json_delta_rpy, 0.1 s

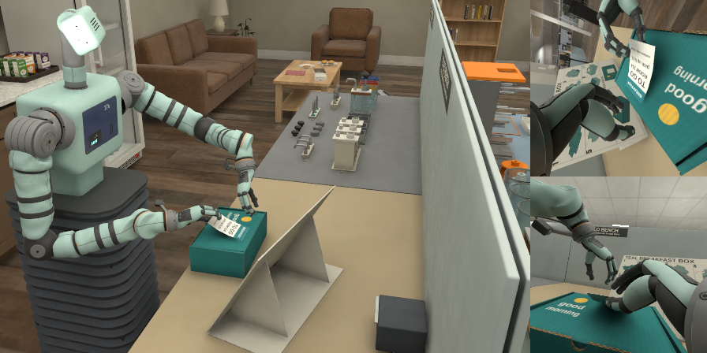R 455 -41 134, 55 68 -48, 76 -16 63, 16, tips 13 25 104, 17 53 105, 3 54 105. L 558 25 143, 41 6 -91, -2 100 5, 35, tips 13 -16 104, 18 -63 106, 4 -63 105. Base. Camera 947 -1302 878, -23 88 -41, 97 25 -1

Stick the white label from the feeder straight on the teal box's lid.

{"right": {"position": {"x": -1.1, "y": 0.1, "z": -5.4}}, "left": {"position": {"x": -2.5, "y": -2.6, "z": -2.5}, "rotation": {"roll": 0.1, "pitch": -2.1, "yaw": 0.1}}}
